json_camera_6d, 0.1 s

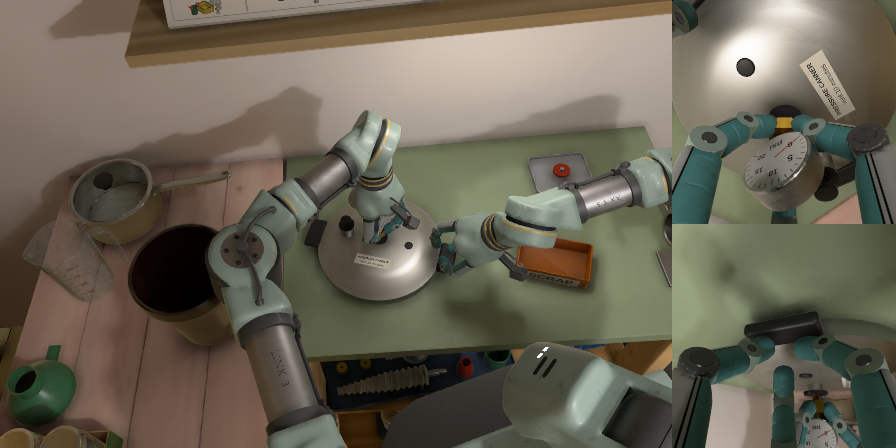R 201 48 1072, -36 22 91, -87 26 -41, 19, tips 0 -17 146, 15 9 146, -15 9 147. L 79 10 1077, 10 57 82, -37 78 -50, 14, tips 0 15 145, 12 -8 146, -14 -8 146. Base. Camera 962, -10 -57 -82
{"right": {"position": [0.201, 0.048, 1.072], "rotation": [0.328, 0.940, -0.099, -0.873, 0.261, -0.412], "gripper": 0.019, "thumb": [0.000, -0.017, 0.146], "index": [0.015, 0.009, 0.146], "middle": [-0.015, 0.009, 0.147]}, "left": {"position": [0.079, 0.010, 1.077], "rotation": [0.922, 0.252, -0.294, -0.373, 0.783, -0.499], "gripper": 0.014, "thumb": [0.000, 0.015, 0.145], "index": [0.012, -0.008, 0.146], "middle": [-0.014, -0.008, 0.146]}, "base": [0.000, 0.000, 0.000]}

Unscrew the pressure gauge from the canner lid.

{"right": {"position": [0.202, 0.051, 1.075], "rotation": [0.326, 0.939, -0.106, -0.874, 0.257, -0.411], "gripper": 0.023, "thumb": [0.000, -0.023, 0.149], "index": [0.015, 0.009, 0.146], "middle": [-0.016, 0.009, 0.146]}, "left": {"position": [0.078, 0.007, 1.076], "rotation": [0.921, 0.253, -0.295, -0.375, 0.782, -0.498], "gripper": 0.017, "thumb": [0.000, -0.006, 0.133], "index": [-0.017, 0.009, 0.122], "middle": [0.016, 0.010, 0.122]}, "base": [0.000, 0.000, 0.000]}
